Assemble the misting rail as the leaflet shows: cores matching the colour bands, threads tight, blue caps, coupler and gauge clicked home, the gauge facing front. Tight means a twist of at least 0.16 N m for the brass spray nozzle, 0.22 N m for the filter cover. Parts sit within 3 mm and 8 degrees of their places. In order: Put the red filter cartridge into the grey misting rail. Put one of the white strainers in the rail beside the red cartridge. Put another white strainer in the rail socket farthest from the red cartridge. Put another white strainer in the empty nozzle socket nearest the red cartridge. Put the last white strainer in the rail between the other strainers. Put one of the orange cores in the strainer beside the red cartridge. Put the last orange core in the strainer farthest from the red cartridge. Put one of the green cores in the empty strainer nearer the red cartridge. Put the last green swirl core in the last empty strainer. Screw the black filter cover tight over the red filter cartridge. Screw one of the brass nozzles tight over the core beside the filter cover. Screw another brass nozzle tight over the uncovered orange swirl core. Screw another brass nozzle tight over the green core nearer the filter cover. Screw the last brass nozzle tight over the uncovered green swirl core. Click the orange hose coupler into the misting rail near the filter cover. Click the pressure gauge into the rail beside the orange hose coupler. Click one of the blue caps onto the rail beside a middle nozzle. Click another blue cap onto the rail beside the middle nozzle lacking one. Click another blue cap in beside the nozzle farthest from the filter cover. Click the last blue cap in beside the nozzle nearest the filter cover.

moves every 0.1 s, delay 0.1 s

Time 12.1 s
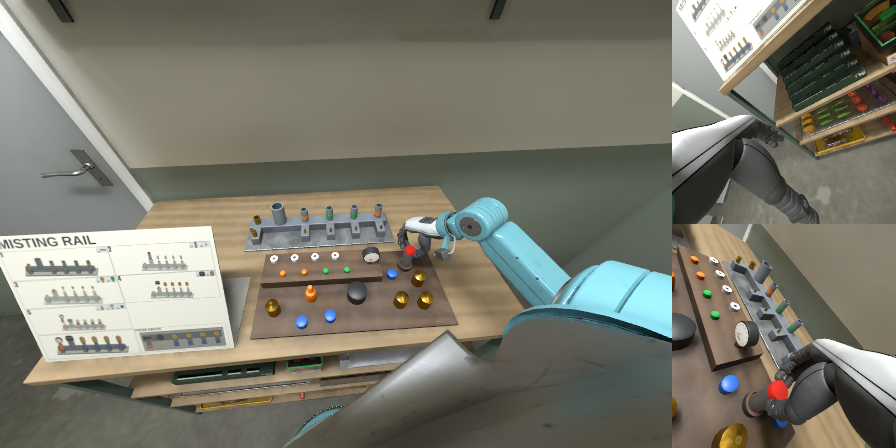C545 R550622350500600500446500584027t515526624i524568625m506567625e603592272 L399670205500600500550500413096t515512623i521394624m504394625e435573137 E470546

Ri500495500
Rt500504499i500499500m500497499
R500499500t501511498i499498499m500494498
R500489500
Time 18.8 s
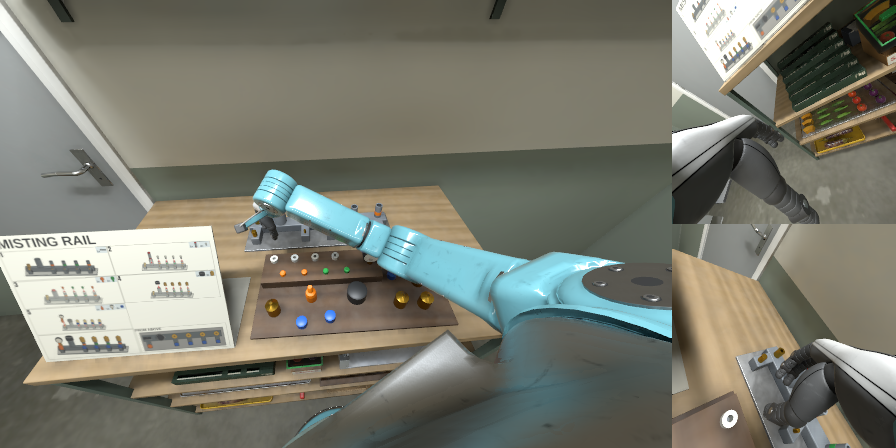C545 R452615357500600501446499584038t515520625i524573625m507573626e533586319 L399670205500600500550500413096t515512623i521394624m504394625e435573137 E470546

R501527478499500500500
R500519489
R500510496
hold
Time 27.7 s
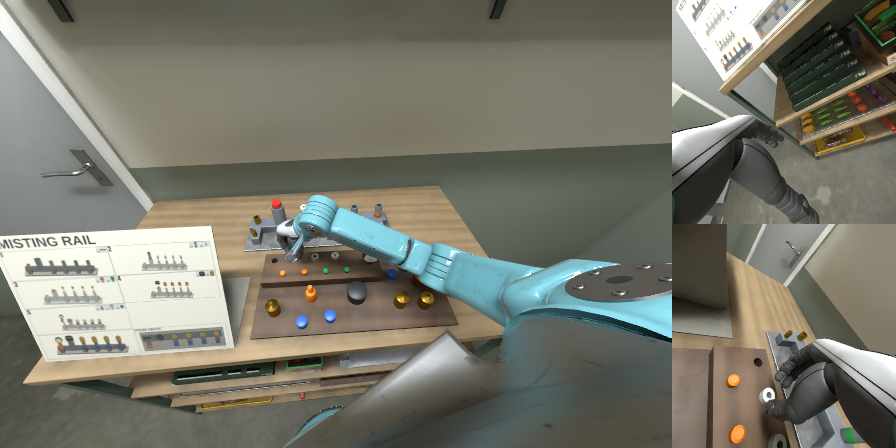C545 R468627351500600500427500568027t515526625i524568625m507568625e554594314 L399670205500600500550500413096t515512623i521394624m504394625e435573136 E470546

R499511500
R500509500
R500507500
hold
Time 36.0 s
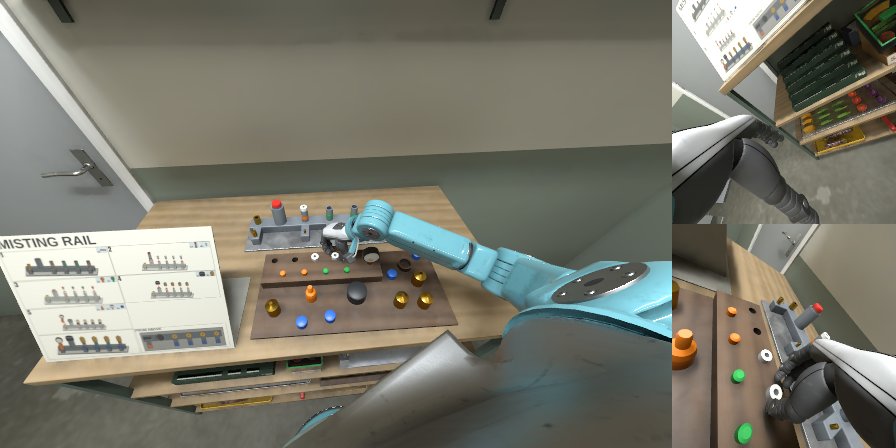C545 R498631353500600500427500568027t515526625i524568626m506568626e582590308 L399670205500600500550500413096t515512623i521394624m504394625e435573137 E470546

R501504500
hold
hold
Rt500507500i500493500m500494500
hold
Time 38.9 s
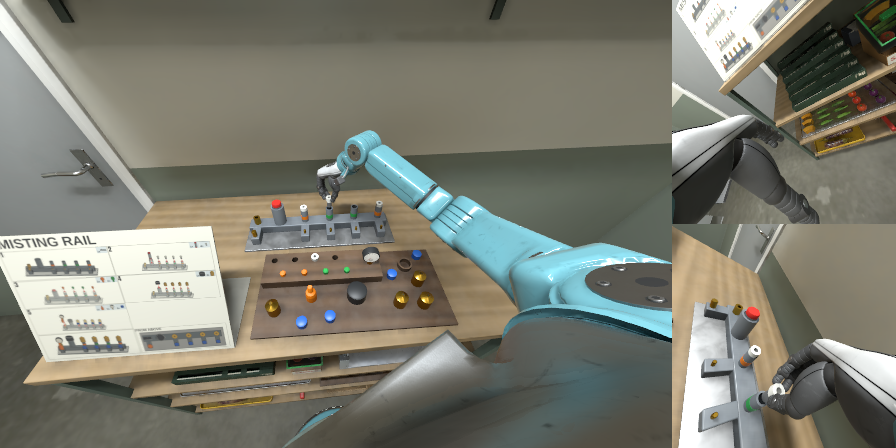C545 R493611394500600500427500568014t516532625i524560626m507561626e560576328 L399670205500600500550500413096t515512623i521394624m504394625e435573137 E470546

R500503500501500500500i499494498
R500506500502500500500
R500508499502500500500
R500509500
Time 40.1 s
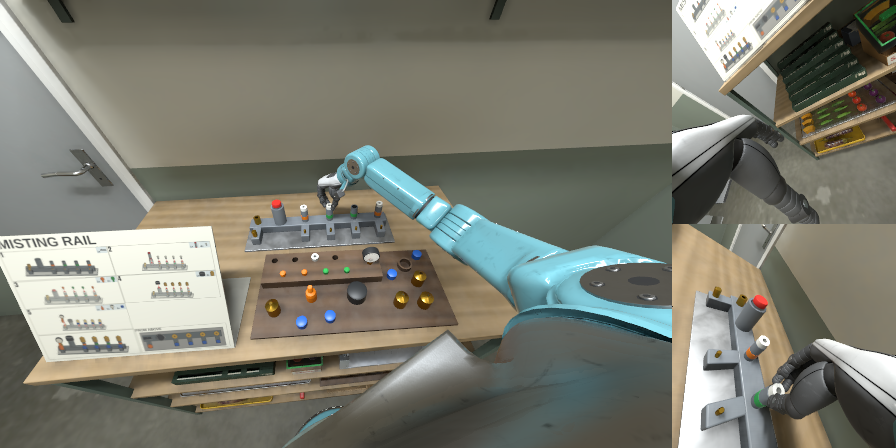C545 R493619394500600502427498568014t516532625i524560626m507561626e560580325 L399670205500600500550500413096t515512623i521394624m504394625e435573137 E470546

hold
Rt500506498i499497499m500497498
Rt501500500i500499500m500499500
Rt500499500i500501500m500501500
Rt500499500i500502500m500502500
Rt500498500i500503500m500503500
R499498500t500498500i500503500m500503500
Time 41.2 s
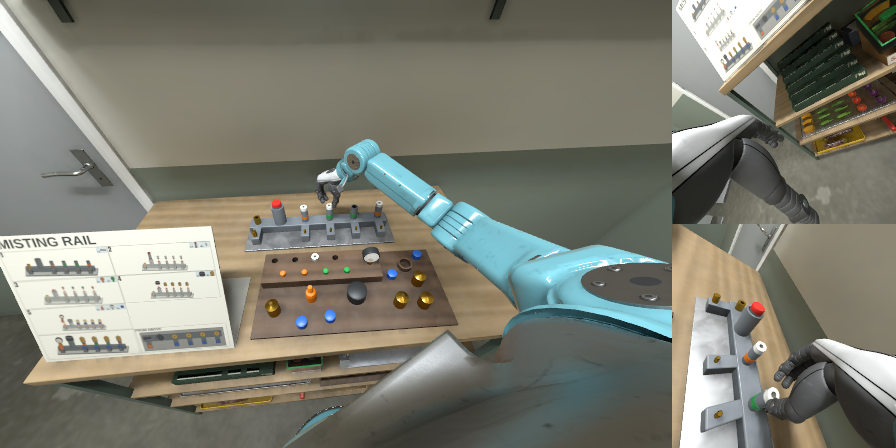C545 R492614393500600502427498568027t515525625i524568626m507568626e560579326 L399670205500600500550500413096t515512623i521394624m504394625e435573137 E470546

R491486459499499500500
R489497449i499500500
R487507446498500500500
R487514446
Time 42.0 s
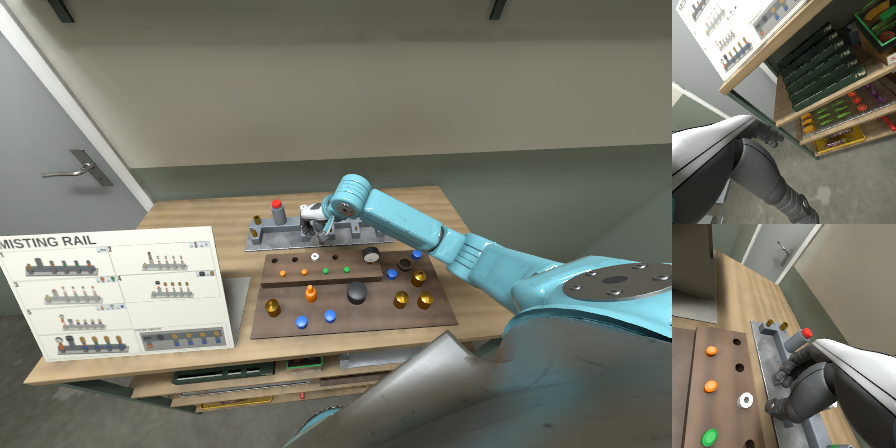C545 R484619355500600501427499568028t515526625i523568626m507568626e568589316 L399670205500600500550500413096t515512623i521394624m504394625e435573137 E470546

R498520493
R500511498
R500504500
hold
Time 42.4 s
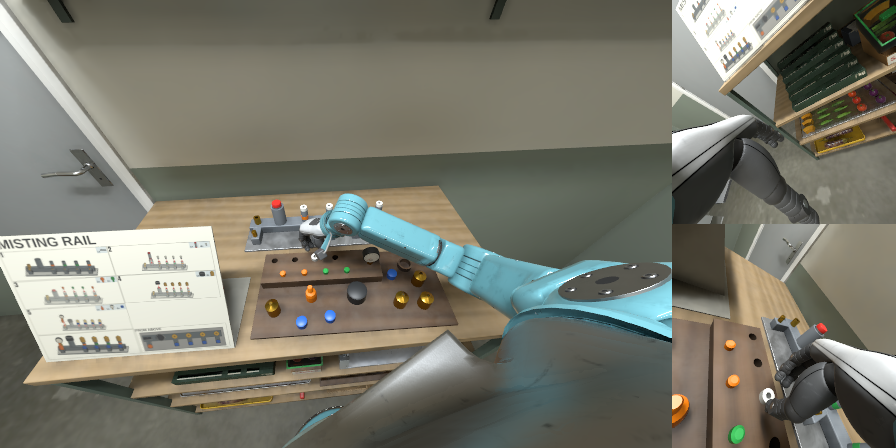C545 R483626352500600500427500568028t515526625i523568626m507568626e568593312 L399670205500600500550500413096t515512623i521394624m504394625e435573137 E470546

hold
R500500500
R500501500
R500506500
R500511500
R500512500
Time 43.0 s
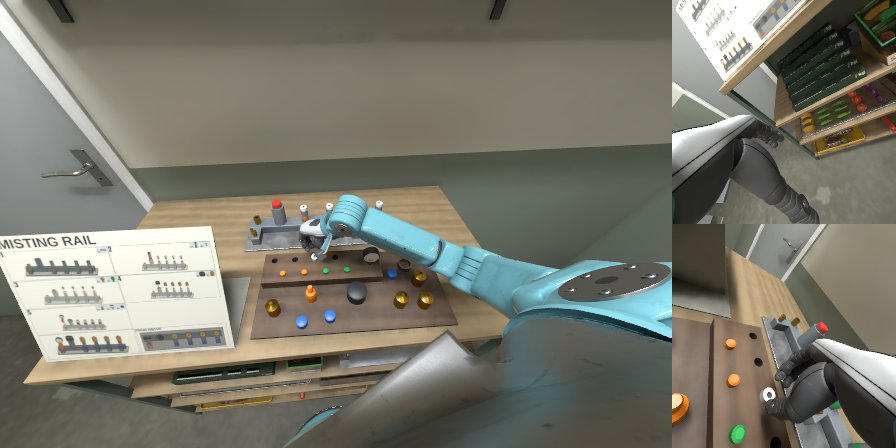C545 R483627352500600500427500568028t515526625i523568626m507568626e569593312 L399670205500600500550500413096t515512623i521394624m504394625e435573137 E470546

R500511500
R500509500
R500507500
hold
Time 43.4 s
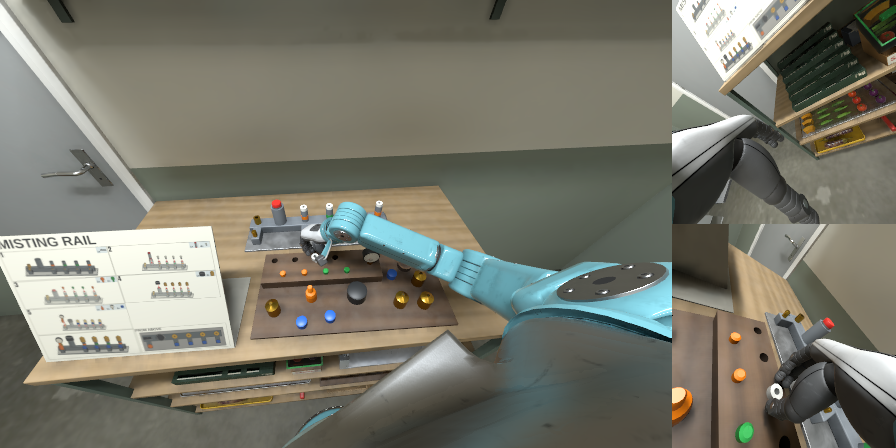C545 R483631352500600500427500568028t515526625i523568626m507568626e569594310 L399670205500600500550500413096t515512623i521394624m504394625e435573137 E470546

hold
Rt500505500i500496500m500496500
Rt500507500i500494500m500494500
Ri500494500
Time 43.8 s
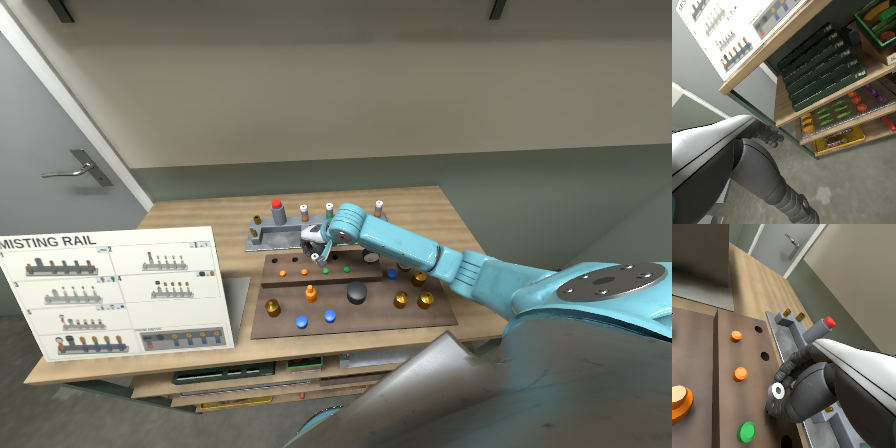C545 R483632352500600500427500568027t515526625i523568626m507568626e569594310 L399670205500600500550500413096t515512623i521394624m504394625e435573137 E470546

R499501500t500508499i500493499m500494499
Rt500508499i500493500m500494500
Rt500503499i500498500m499499500
R500501500t501509498i500498499m499498499
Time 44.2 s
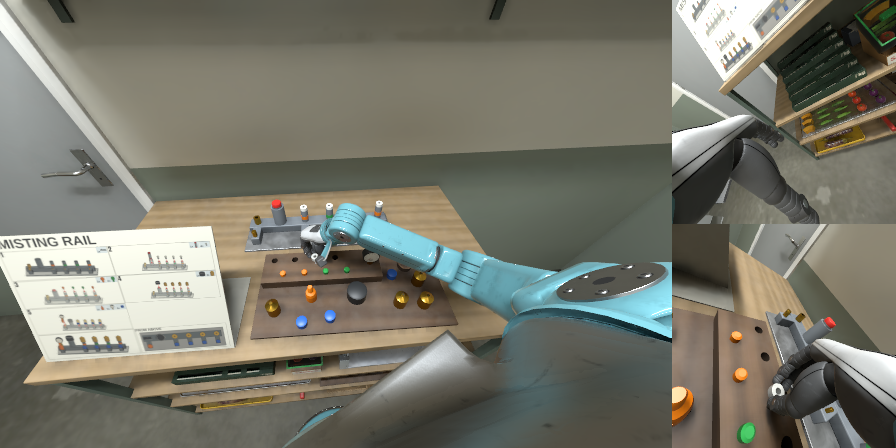C545 R483632352500600500427500568016t515530626i524561626m507561626e568594310 L399670205500600500550500413096t515512623i521394624m504394625e435573137 E470546

R500499500t501515495i499495497m499496497
R500490500t502518494i499493497m500493496
R501478501m500493497e501492510
R503469505i498491497m500492497
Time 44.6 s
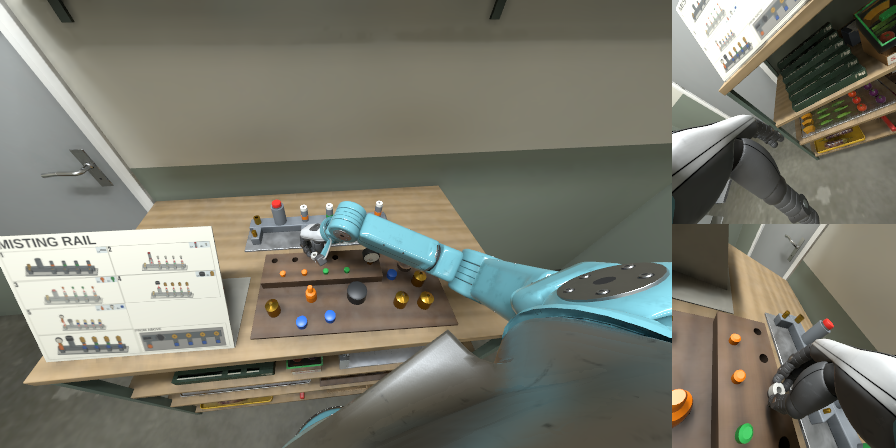C545 R483629351500600500427500568014t515533625i524561625m506562625e568594310 L399670205500600500550500413096t515512623i521394624m504394625e435573137 E470546

R507465510
R516466522
R525469534t501511497i499494498m499494498
R530474542
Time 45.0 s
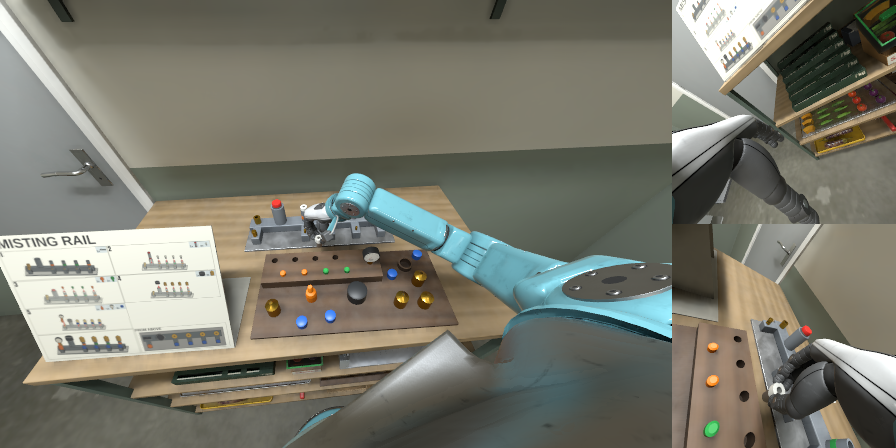C545 R488615358500600500427499568014t515533624i524561625m507562625e571588316 L399669205500600500550500413096t515512623i521394624m504394625e435573136 E470546

R531479545
R532485546t501513496i499493498m500493497
R533489547t501515496i499492498m500492497
R533493547t502516495
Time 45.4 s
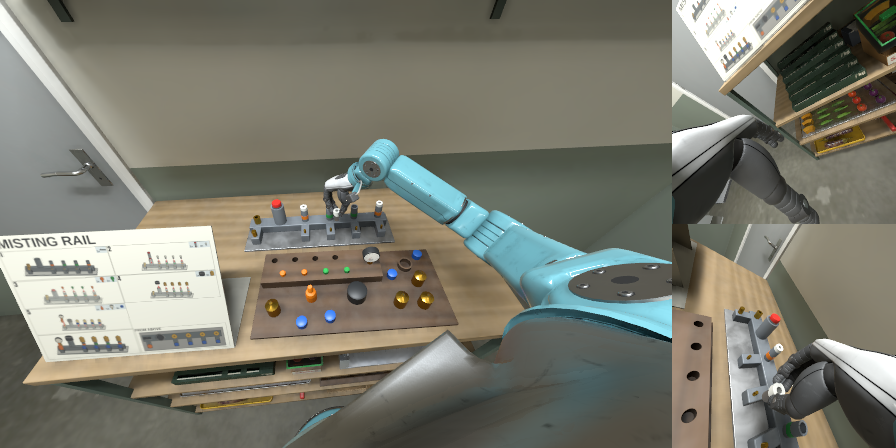C545 R501607377500600500427500568014t515533625i524561625m506562625e576579321 L399669205500600500550500413096t515512623i521394624m504394625e435573136 E470546

R532498546
R525506536
R517511523
R508511511
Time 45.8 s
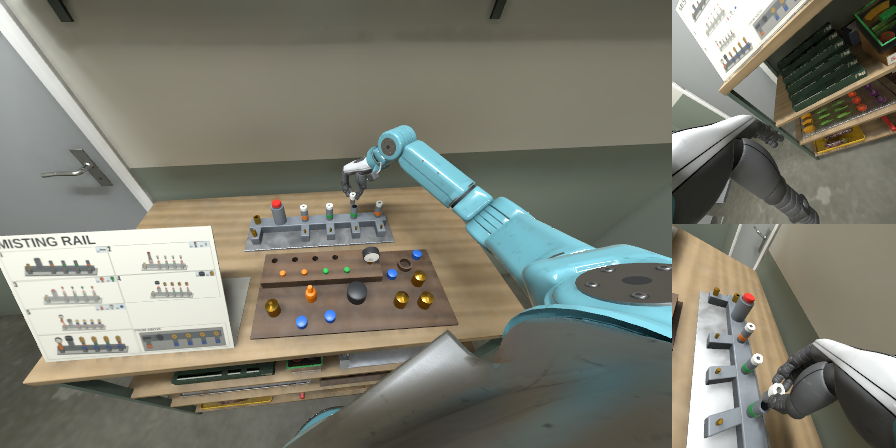C545 R513608394500600500427500568014t515533625i524561626m506562625e576574324 L399669205500600500550500413096t515512623i521394624m504394625e435573136 E470546

R503507504
Rt501511497i499494498m500494498
hold
hold
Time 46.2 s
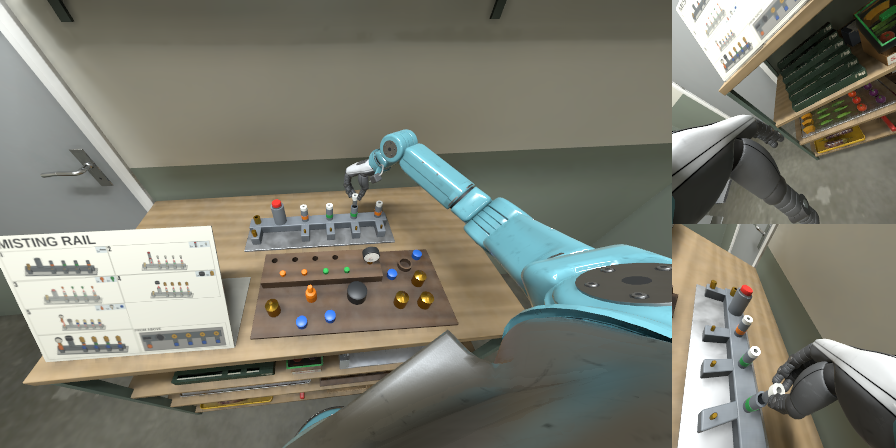C545 R514610396500600500427500568014t515533625i524561626m506562625e575575324 L399669205500600500550500413096t515512623i521394624m504394625e435573136 E470546

hold
hold
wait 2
R500503498502500499500
R500506498503500499500
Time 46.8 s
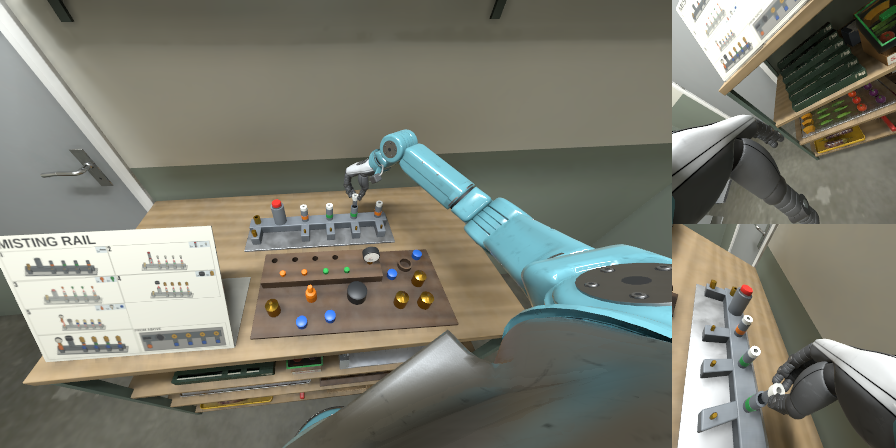C545 R514610396500600501427500568014t515532625i524561625m507562626e575575324 L399669205500600500550500413096t515512623i521394624m504394625e435573136 E470546

R500509498
R500510500
R500511500
R500511500
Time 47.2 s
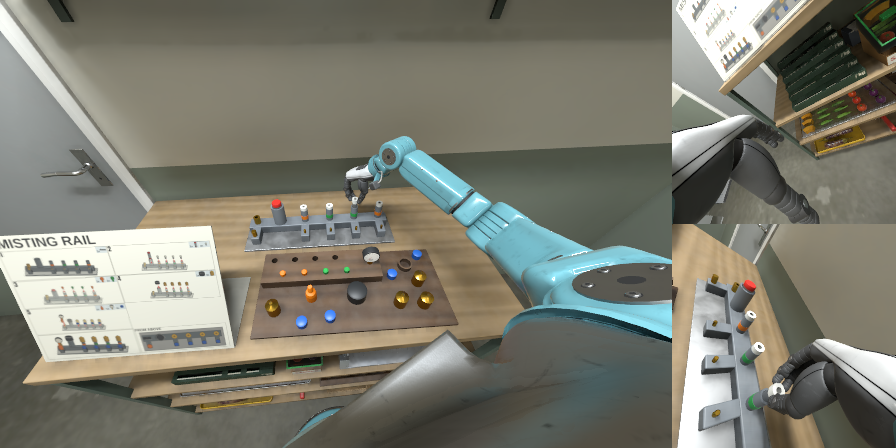C545 R514614395501600503427498568014t515532625i524561625m507562626e576576323 L399669205500600500550500413096t515512623i521394624m504394625e435573136 E470546

R500510500
R500510500
R500508500
R500505500
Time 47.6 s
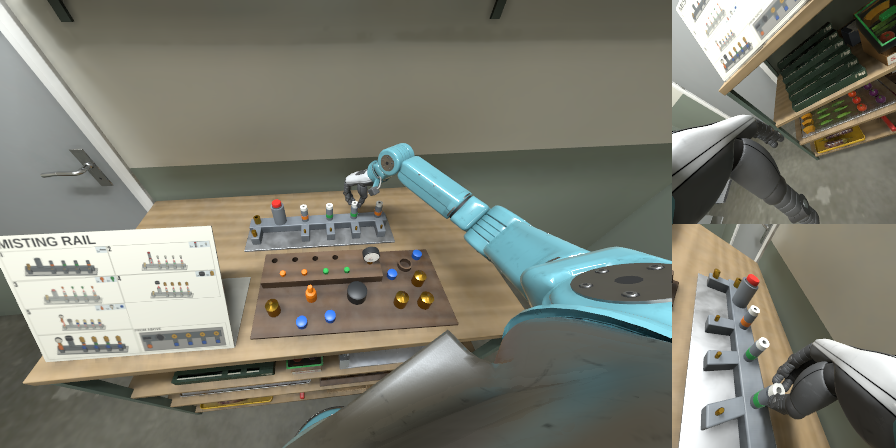C545 R514618395501600503427498568014t515532625i524561625m507562626e576578322 L399669205500600500550500413096t515512623i521394624m504394625e435573136 E470546

hold
hold
hold
Rt501506499i499497499m500497499
Rt501500500i500499500m500499500
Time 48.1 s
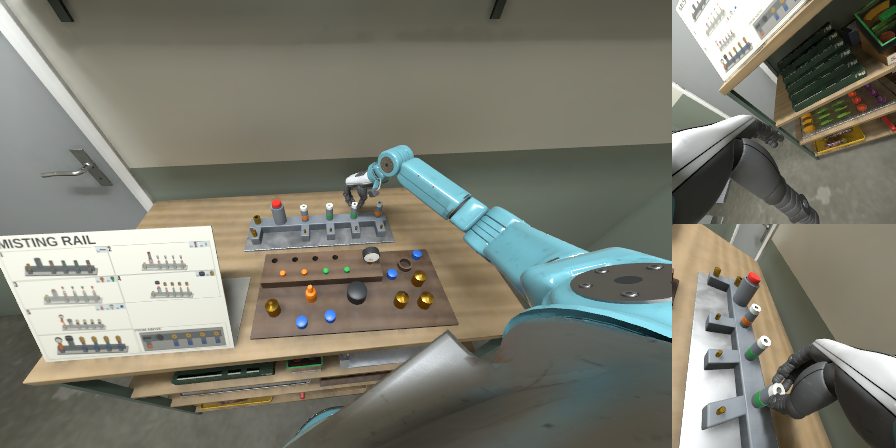C545 R514619395501600503427498568014t515532625i524561625m507562626e575578322 L399669205500600500550500413096t515512623i521394624m504394625e435573136 E470546

Rt500499500i500501500m500501500
Rt500499500i500502500m500502500
Rt500498500i500503500m500503500
R500499499t500497500i500503500m500503500
R500491499500499500500t500494500i500505500m500505500
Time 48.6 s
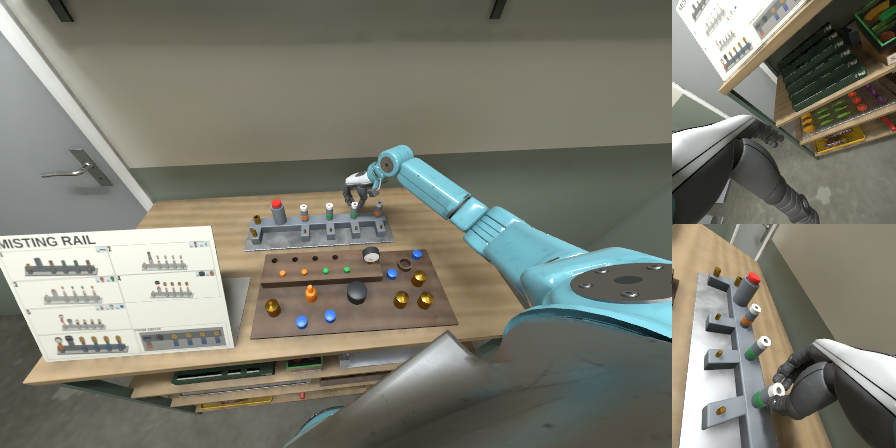C545 R514619395501600503427499568018t515530625i524563626m507564626e575578322 L399669205500600500550500413096t515512623i521394624m504394625e435573136 E470546

R498481498t500496499m500503499
R490476490500499500500
R481477480500498500500
R472483470500497500500
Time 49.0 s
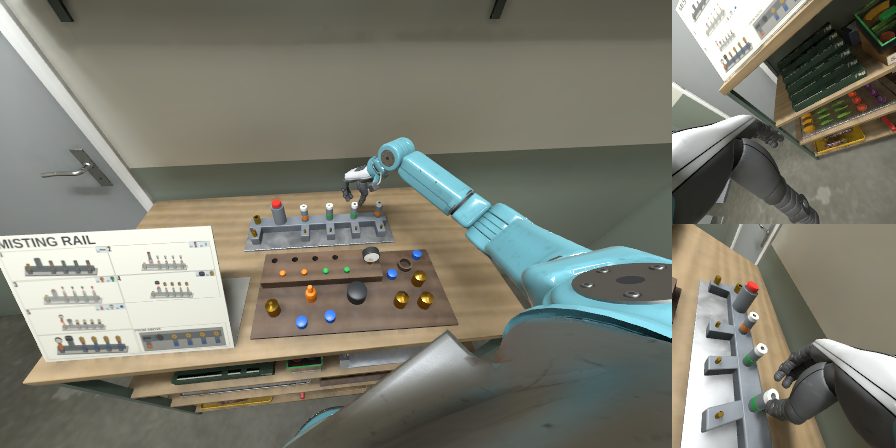C545 R512613393501600503426498567027t515525624i524568626m507568625e576577323 L399669205500600500550500413096t515512623i521394624m504394625e435573136 E470546

R466490463499496500500i499500500
R463496459499495500500
R463499459499494501500
R463502460499494501500
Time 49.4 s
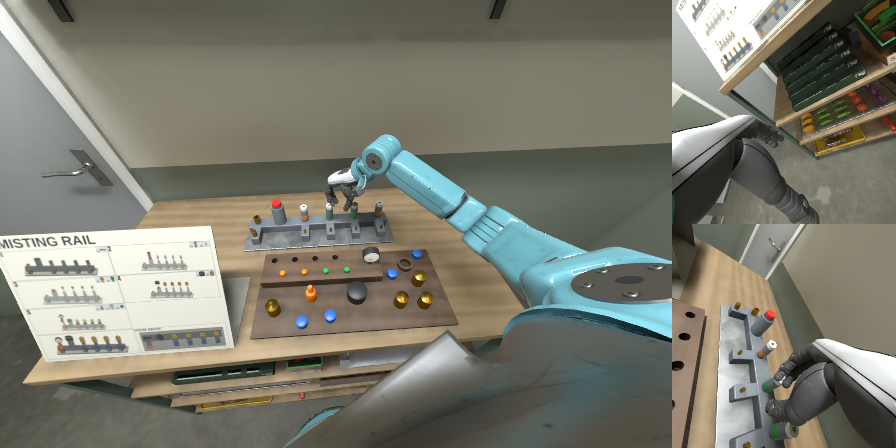C545 R501608381501600503423499564028t515525624i524568626m507568625e574579322 L399669205500600500550500413096t515512623i521394624m504394625e435573136 E470546

R463505460499494500500
R463507460499494500500
R464509460499494500500
R464511460499495500500
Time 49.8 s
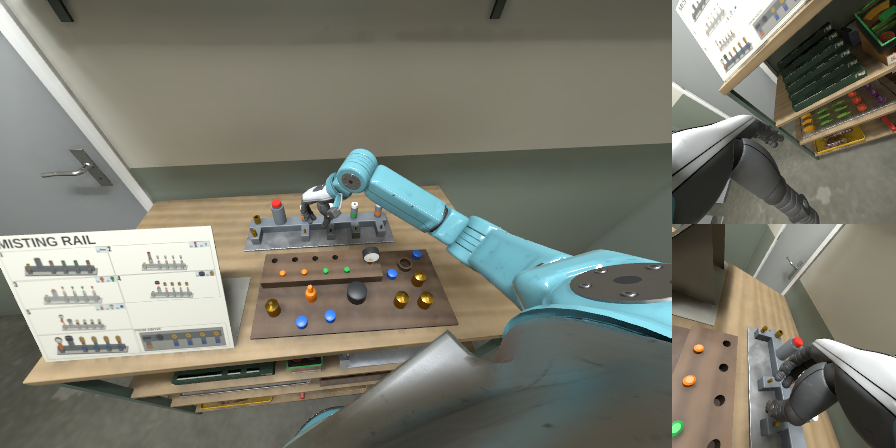C545 R484609362500600502417499556028t515525624i523568626m507568625e567584321 L399669205500600500550500413096t515512623i521394624m504394625e435573136 E470546

R464514461499495500500
R465518462499495500500
R468522465499495500500
R477524474
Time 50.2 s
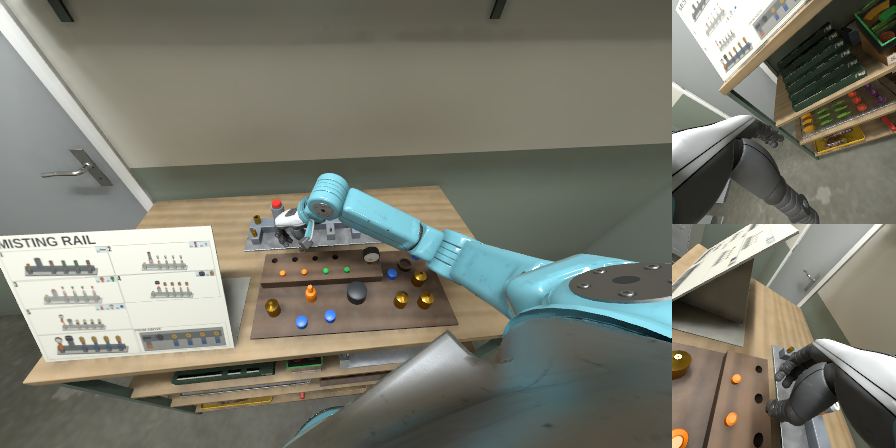C545 R469615345500600501413500550028t515525624i523568626m507568625e557590318 L399669205500600500550500413096t515512623i521394624m504394625e435573136 E470546

R486523485500498500500
R494517493
R498510498
hold
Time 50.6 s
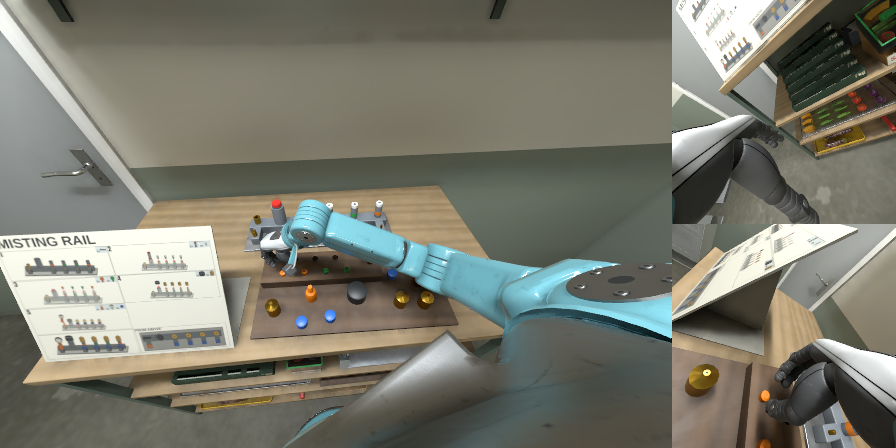C545 R462624337501600500412500547028t515525624i523568626m507568625e552594314 L399669205500600500550500413096t515512623i521394624m504394625e435573136 E470546

hold
hold
hold
R499506500
R499512501
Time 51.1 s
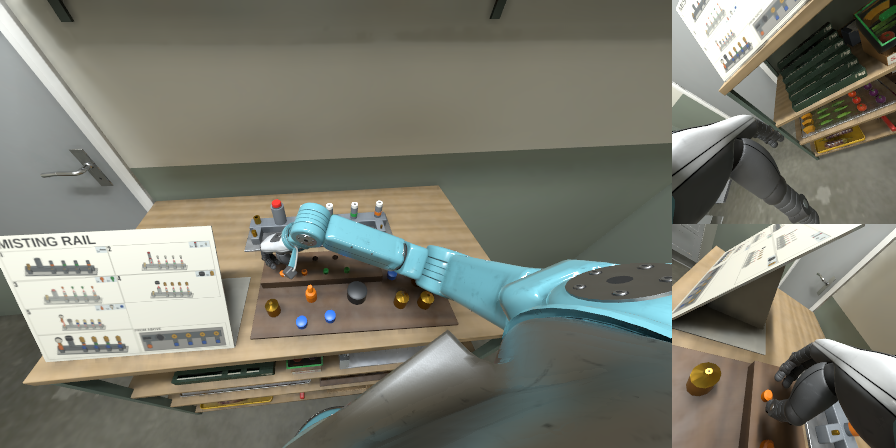C545 R462625337500600500412500547028t515525624i523568626m507568625e552594313 L399669205500600500550500413096t515512623i521394624m504394625e435573136 E470546

R499514500
R500513501
R500511500
R500508500
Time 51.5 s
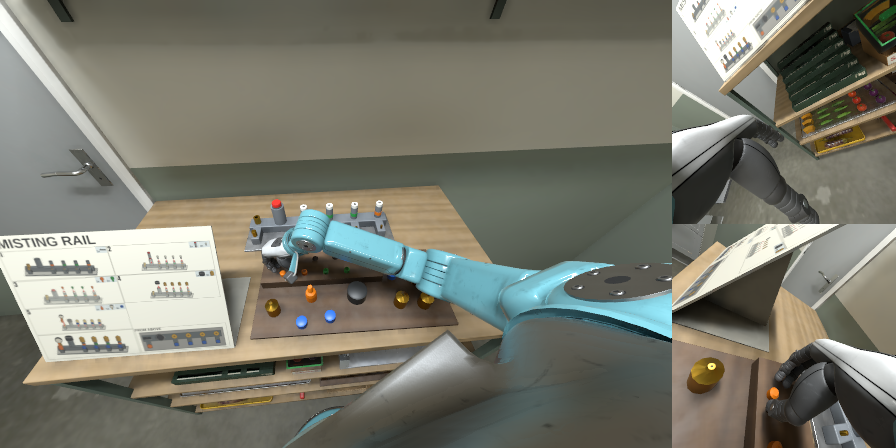C545 R461630337500600500412500547028t515525624i523568626m507568625e552596312 L399669205500600500550500413096t515512623i521394624m504394625e435573136 E470546

hold
hold
Rt500502500i500497500m500498500
Rt500504500i500495500m500495500
R500500499
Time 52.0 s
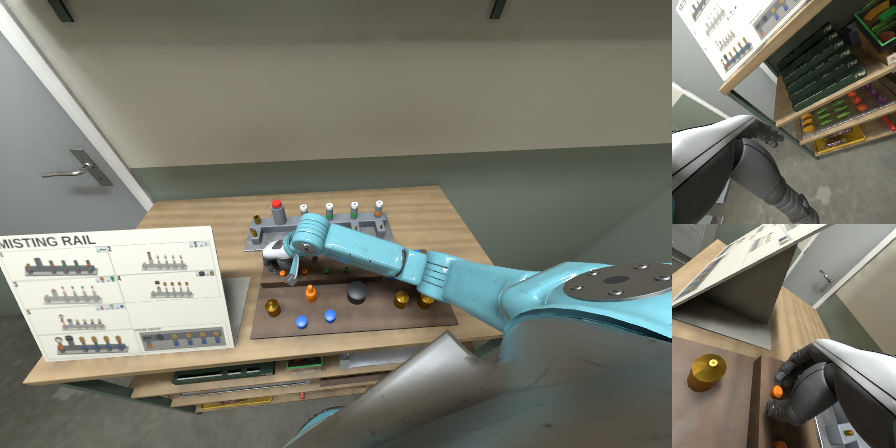C545 R461632338500600500411500547026t515526624i523567626m507567625e553596311 L399669205500600500550500413096t515512623i521394624m504394625e435573136 E470546

R501501499t500504500i500494499m500495500
Rt500504500i500494500m500495500
Ri500495500m500495500
Rt500504500i500496500m500495500
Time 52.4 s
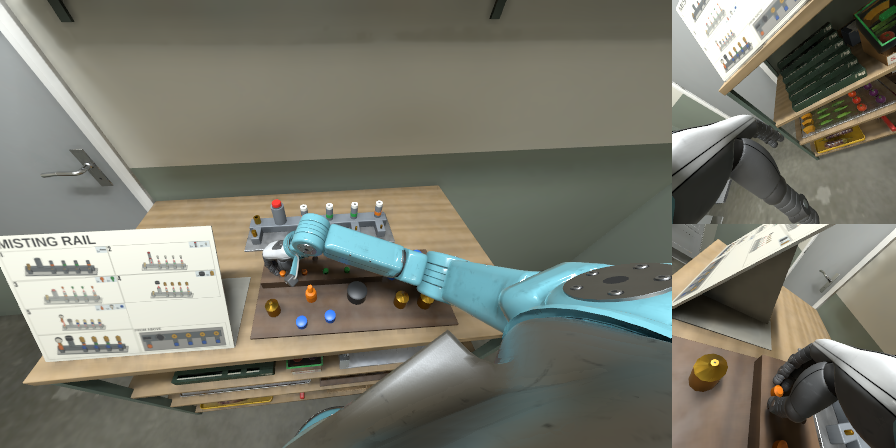C545 R461632337500600500412500547015t515530624i524560625m507561625e553596311 L399669205500600500550500413096t515512623i521394624m504394625e435573137 E470546

Rt500504500i500494500m500495500
Rt500499500i500494500m500495500
Rt500501500i500499500m500499500
R500501500t500506498i499498498m499498498
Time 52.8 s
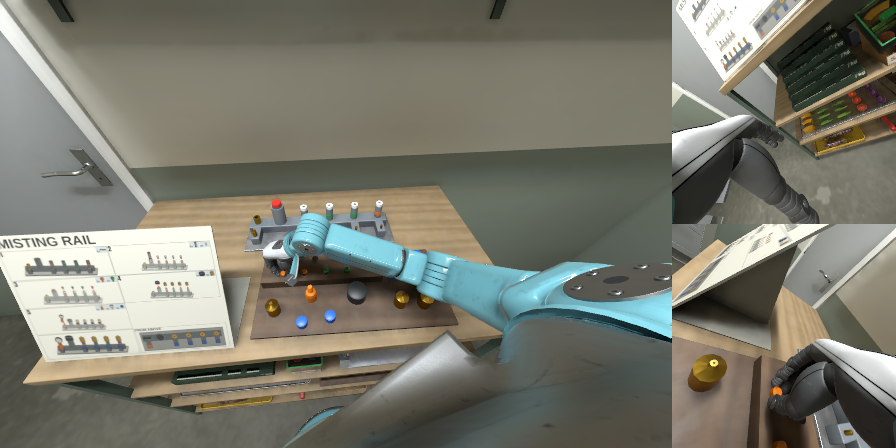C545 R461632338500600500412500547010t515531625i524556626m507557626e553596311 L399669205500600500550500413096t515512623i521394624m504394625e435573136 E470546

R500499500t501512497i499497498m499497498
R501490500t501514496i499495498m499495498
R500477503m500495498
R502467513i499494498
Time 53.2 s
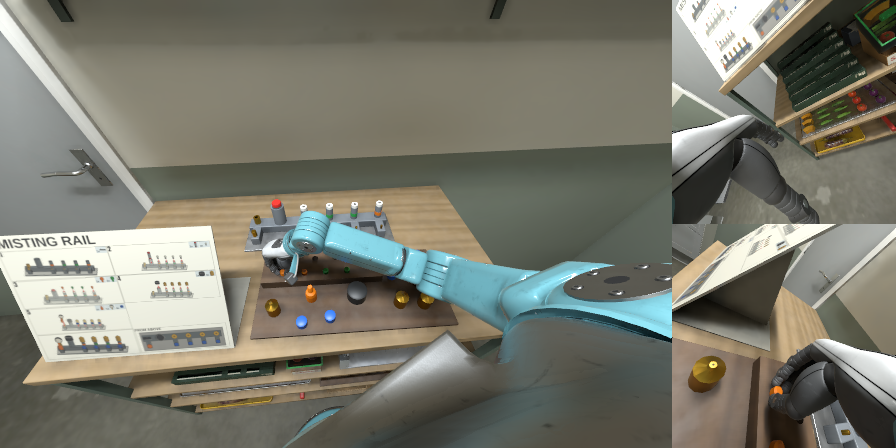C545 R461629337500600500412500547008t515534624i524557626m506557625e552596312 L399669205500600500550500413096t515512623i521394624m504394625e435573136 E470546

R505462525m500494497
R507464537
R509468546
R510473551
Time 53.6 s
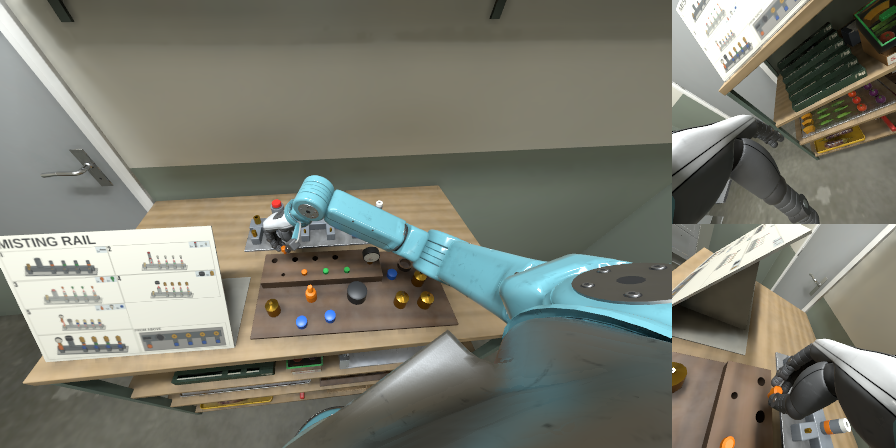C545 R463615349500600500411500547008t515534624i524557625m506557625e551589319 L399669205500600500550500413096t515512623i521394624m504394625e435573136 E470546

R510477553
R510482554
R511486555
R511494555
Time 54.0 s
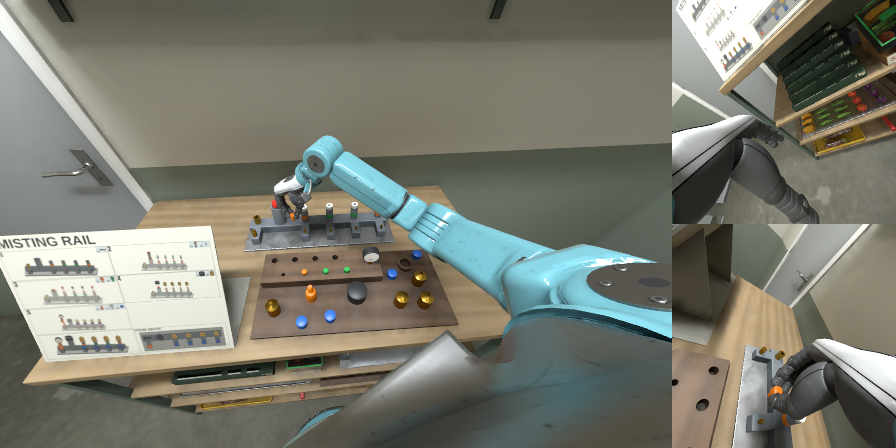C545 R468606372500600500411501546008t515534624i524557625m506557625e549579326 L399669205500600500550500413096t515512623i521394624m504394625e435573136 E470546

R510501552
R507511538
R504517522
R502516509
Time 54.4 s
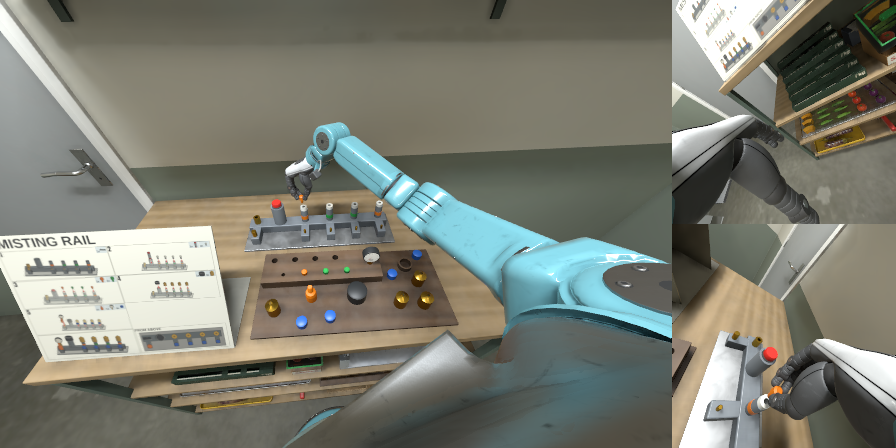C545 R471607390500600499411501546008t515534624i524557625m506557625e543571331 L399669205500600500550500413096t515512623i521394624m504394625e435573136 E470546

R501509503
R500504500
hold
hold
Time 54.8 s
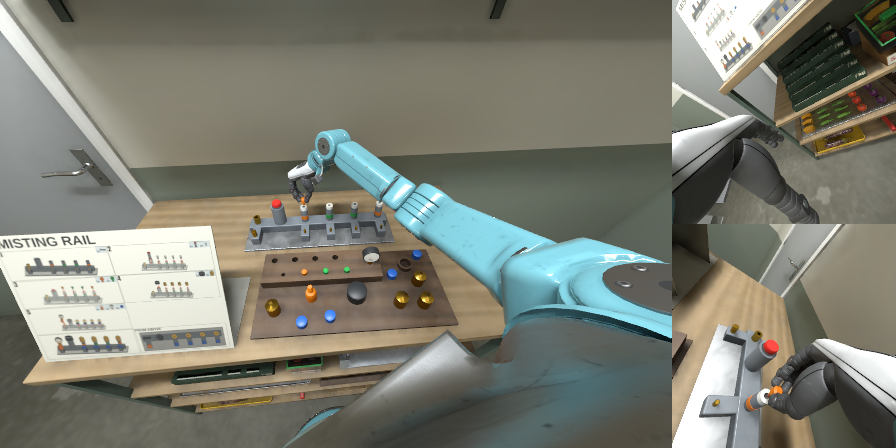C545 R472611392500600500411500547008t515534624i524557625m506557625e541571330 L399669205500600500550500413096t515512623i521394624m504394625e435573136 E470546

hold
R499503500501500502500
R499506500
R499509500501500502500
R499509500
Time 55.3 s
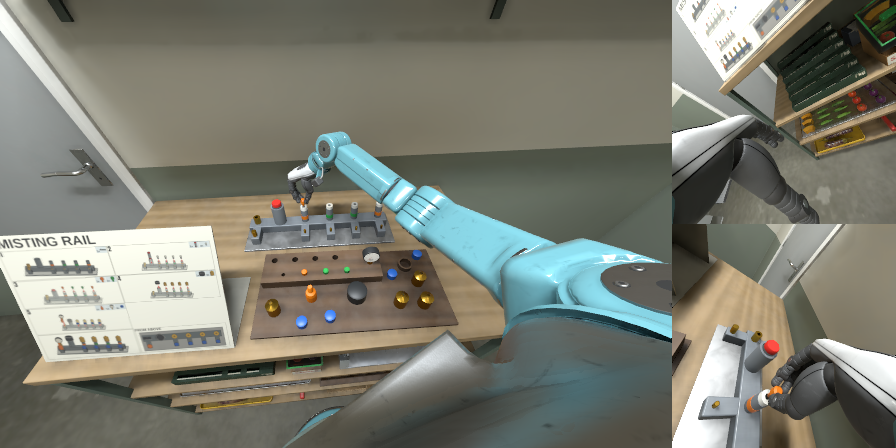C545 R471612392499600501412499547008t515534624i524557625m506557625e542572330 L399669205500600500550500413096t515512623i521394624m504394625e435573136 E470546

R500509500
R500507500
R500505500
R500504500
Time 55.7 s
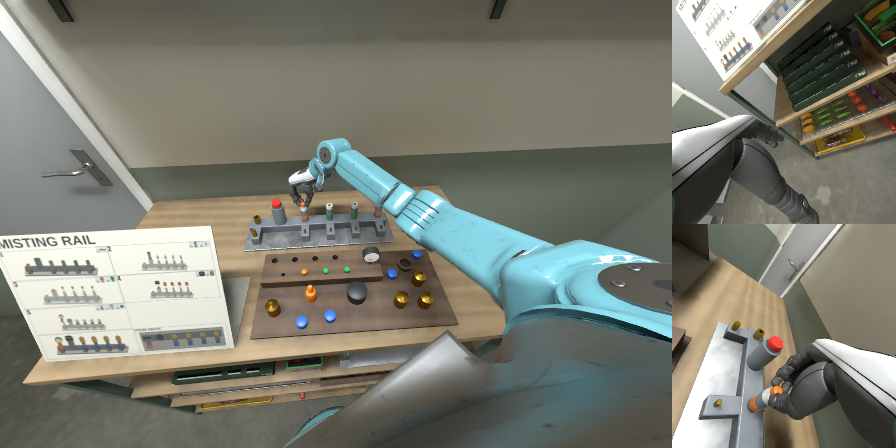C545 R471615392498600502412497546008t515534624i524557625m506557625e542574329 L399669205500600500550500413096t515512623i521394624m504394625e435573136 E470546

hold
R500501500
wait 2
Rt500506499i499497499m500497499
Rt500499500i500499500m500499500
Ri500501500m500501500
Rt500499500i500502500m500502500
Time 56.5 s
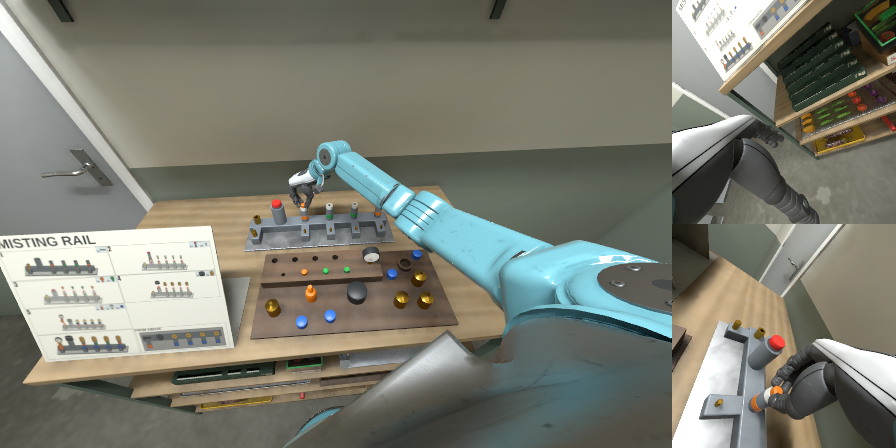C545 R471616392498600502412497547010t515532624i524557626m506557625e542574329 L399669205500600500550500413096t515512623i521394624m504394625e435573136 E470546

Rt500499500i500503500m500503500
R500499500t500498500i500503500m500503500
R500489500t500495500i500507500m500506500
R500479498500499500500t500496500i500505500
R501474488t500499500
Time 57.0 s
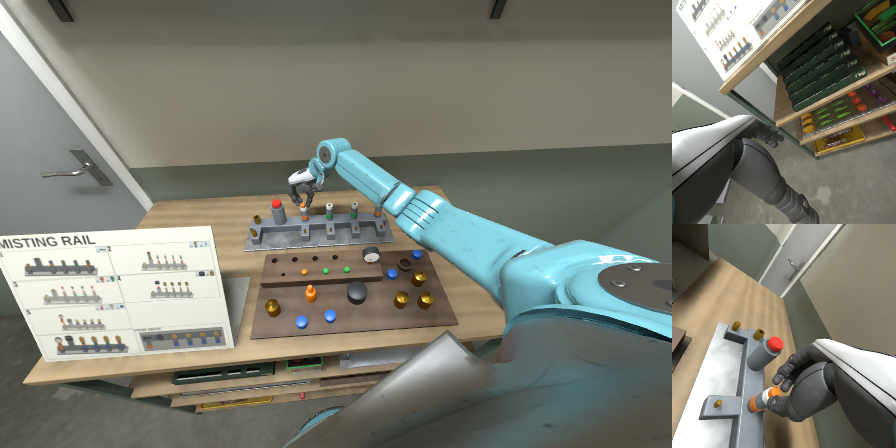C545 R471614392498600502411497546018t515529624i524562626m506562625e542574329 L399669205500600500550500413096t515512623i521394624m504394625e435573136 E470546

R502477475500498499500
R504485460500498499500e527510496
R505494450499497499500
R506503444498496499500
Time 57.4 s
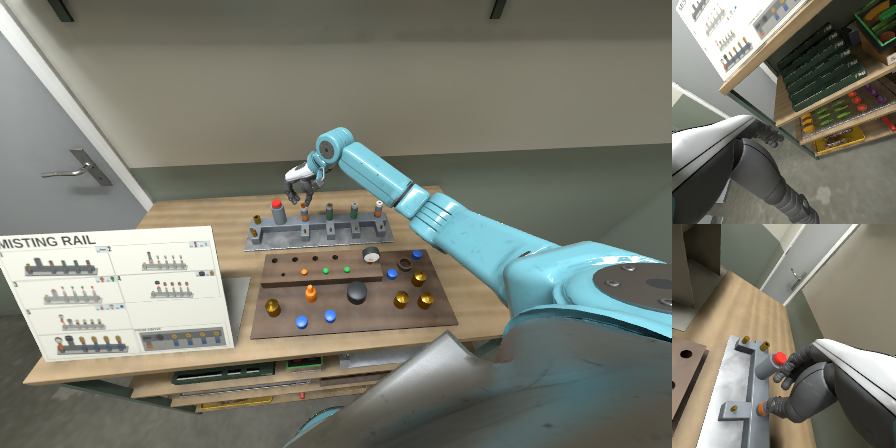C545 R472605380498600502410498544021t515529624i524564626m506565625e549575329 L399669205500600500550500413096t515512623i521394624m504394625e435573136 E470546

R505509444498496500500
R505515444499496500500
R505519446499496499500
R505524449498496499500
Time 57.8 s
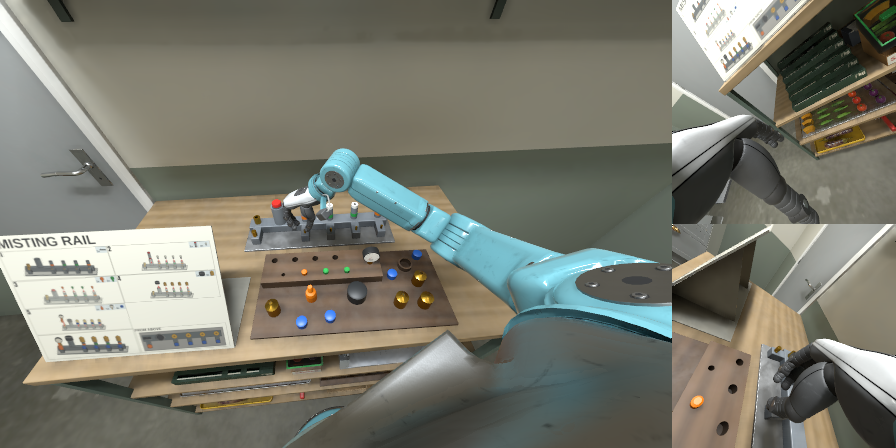C545 R475610356499600502408498539021t515529624i524564626m506565625e560583323 L399669205500600500550500413096t515512623i521394624m504394625e435573136 E470546

R504529454498497499500
R503530467499497499500
R502527480
R501519491
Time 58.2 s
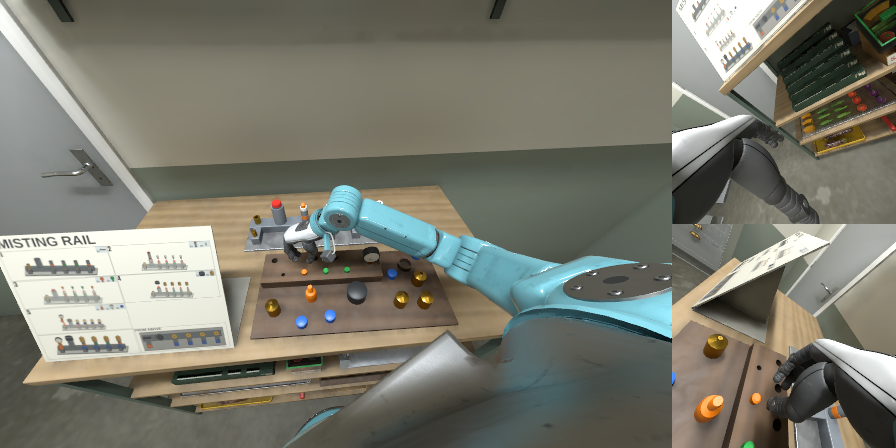C545 R476621340500600500406500535021t515529624i524564626m506565625e567590316 L399669205500600500550500413096t515512623i521394624m504394625e435573136 E470546

R500511497
hold
hold
hold
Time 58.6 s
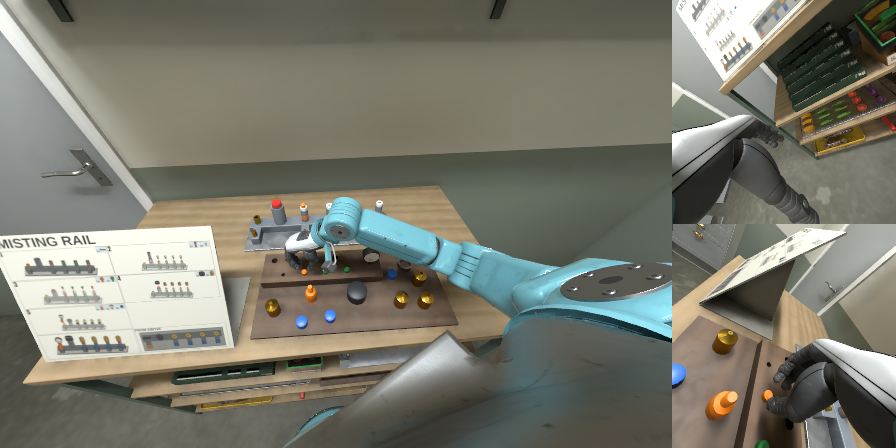C545 R477625338500600500406500535021t515529624i524564626m506565625e568592313 L399669205500600500550500413096t515512623i521394624m504394625e435573136 E470546

R499506501
R498512502
R499515501
R500514500
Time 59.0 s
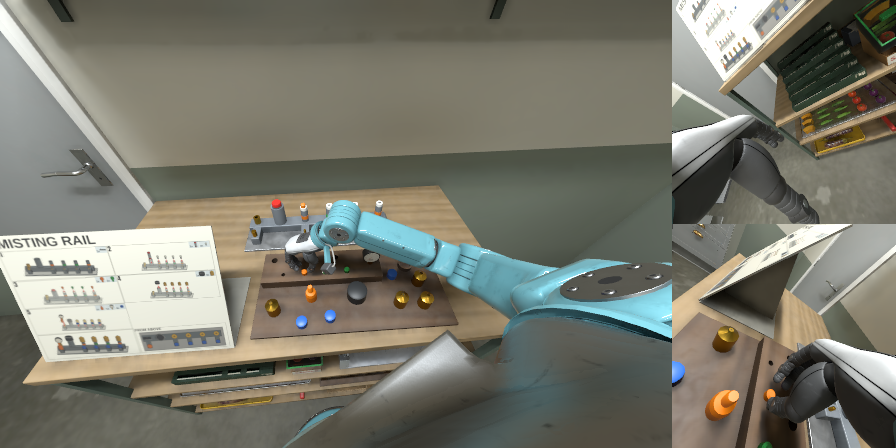C545 R476628339500600500406500535021t515529624i524564626m506565625e567592313 L399669205500600500550500413096t515512623i521394624m504394625e435573136 E470546

R500511500
R500508500
R500504500
hold
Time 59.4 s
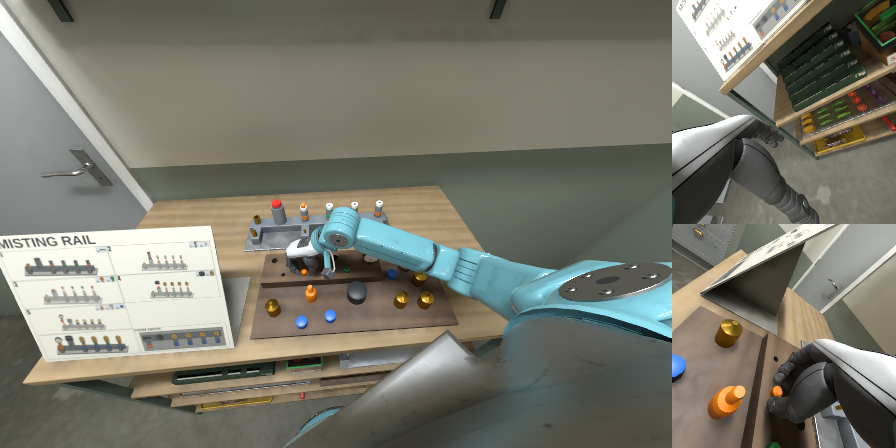C545 R476632339500600500406500535021t515529624i524564626m506565625e567593312 L399669205500600500550500413096t515512623i521394624m504394625e435573136 E470546

hold
Rt500506500i500494500m500495500
R501501500
Ri500494500m500495500
Rt500505500i499493500m500494500
Rt500500499i499493500m500495500
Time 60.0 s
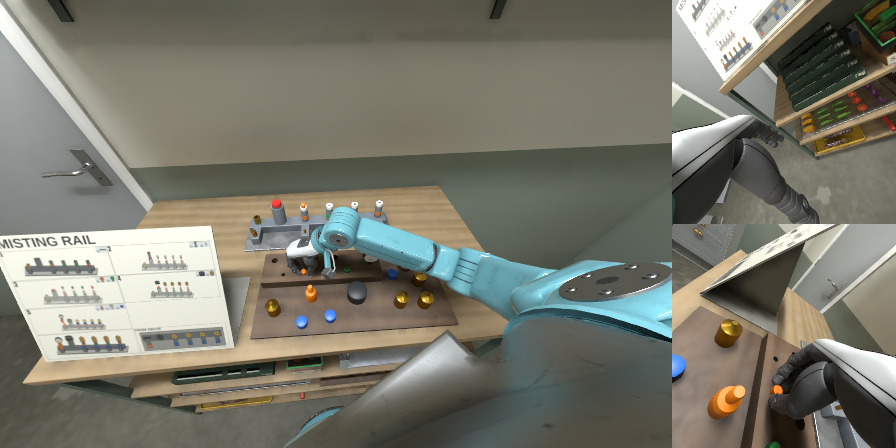C545 R476632339500600500406500535012t515533625i524560626m506560625e568593312 L399669205500600500550500413096t515512623i521394624m504394625e435573136 E470546

Rt500501499i499497499m500499499
Rt501506498i499496498m500499498
Rt501513497i499497498m500498498
Rt502515496i499494498m499496498
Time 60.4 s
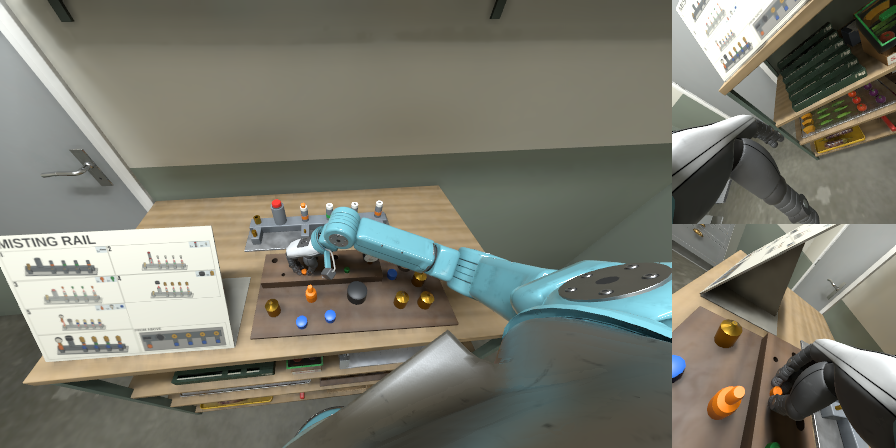C545 R476632339500600500406500535010t515532624i524557626m507558625e568593312 L399669205500600500550500413096t515512623i521394624m504394625e435573136 E470546

R501499500500499500500m499495498
R501490500t501512496i499493497
R502480501
R509472509t501511497
